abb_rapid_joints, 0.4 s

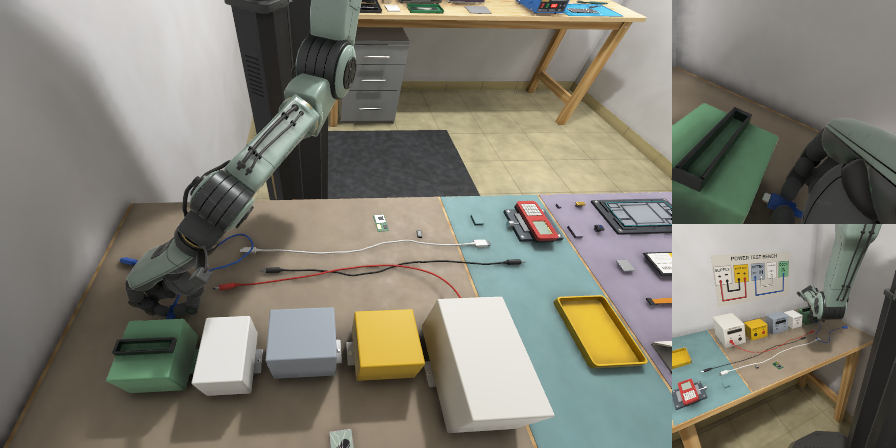R joints 82 16 71 -32 -62 80, 88 -622 26, 12 -20 -97, -84 -54 1, 0, tips 23 43 129, 24 70 131, 8 54 76, -14 52 68. Torso joints 729. Base. Camera 453 -673 564, -33 56 -76, 84 54 3
MoveAbsJ [82.1,15.9,71.0,-32.3,-61.6,79.5], vmax, fine, tool0;
g_MoveTo 0.0;
Set_thumb [22.7,43.0,128.6];
Set_index [24.1,69.9,130.9];
Set_middle [8.1,53.8,76.0];
Set_ring [-13.6,51.9,67.7];
Set_torso [729.3];
Set_base [0.0,0.0,0.0];

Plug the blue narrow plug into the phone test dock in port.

MoveAbsJ [81.9,16.7,70.0,-32.4,-62.0,79.8], vmax, fine, tool0;
Set_thumb [23.8,50.2,125.1];
Set_index [25.7,63.0,127.0];
Set_middle [8.1,53.8,75.9];
Set_ring [-13.6,51.2,67.3];
Set_base [0.1,0.2,0.0];
